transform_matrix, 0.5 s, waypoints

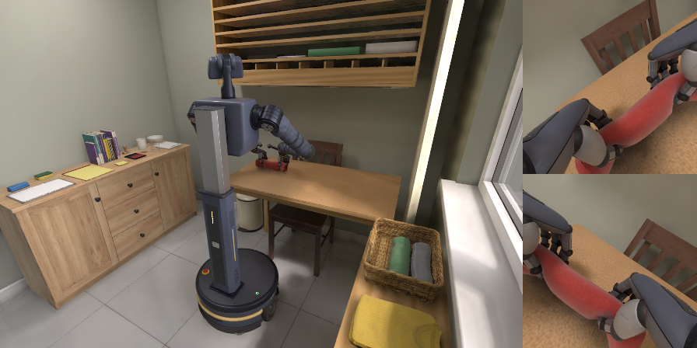R 592 -33 82, 2 21 -98, 99 13 4, 18, tips 17 27 125, 21 60 126, 4 59 126, -13 54 122, -28 54 109. L 598 104 83, 0 -21 -98, -98 21 -4, 18, tips 17 -25 125, 21 -59 126, 4 -57 126, -12 -51 122, -28 -52 109. Base. Camera -1073 -804 788, 81 45 -39, 48 -88 -3
right matrix: -0.139 0.990 0.016 0.592 0.969 0.133 0.207 -0.033 0.203 0.044 -0.978 0.082; gripper: 0.018; thumb: 0.017 0.027 0.125; index: 0.021 0.060 0.126; middle: 0.004 0.059 0.126; ring: -0.013 0.054 0.122; little: -0.028 0.054 0.109
left matrix: -0.215 -0.977 -0.001 0.598 -0.955 0.210 -0.211 0.104 0.206 -0.044 -0.978 0.083; gripper: 0.018; thumb: 0.017 -0.025 0.125; index: 0.021 -0.059 0.126; middle: 0.004 -0.057 0.126; ring: -0.012 -0.051 0.122; little: -0.028 -0.052 0.109
base: 0.000 0.000 0.000

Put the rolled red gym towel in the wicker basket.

right matrix: -0.139 0.990 0.016 0.589 0.969 0.133 0.206 -0.033 0.202 0.044 -0.978 0.126; gripper: 0.003; thumb: 0.015 0.032 0.124; index: 0.021 0.056 0.125; middle: 0.004 0.057 0.125; ring: -0.012 0.053 0.121
left matrix: -0.215 -0.977 -0.001 0.595 -0.954 0.211 -0.212 0.104 0.207 -0.045 -0.977 0.127; gripper: 0.002; thumb: 0.015 -0.032 0.124; index: 0.021 -0.054 0.125; middle: 0.004 -0.055 0.126; ring: -0.012 -0.050 0.121
